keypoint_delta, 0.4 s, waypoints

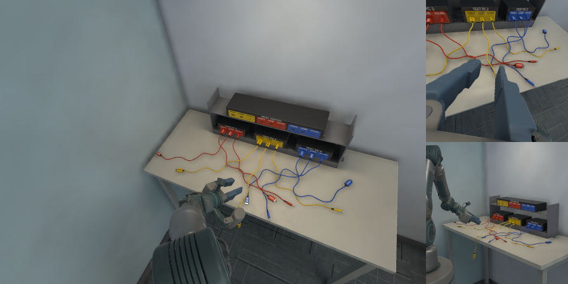R -11 835 429, 61 59 53, 59 12 -80, 32. Base. Camera 945, -10 77 63, 99 13 0

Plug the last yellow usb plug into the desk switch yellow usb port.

R501598420479427549509410566
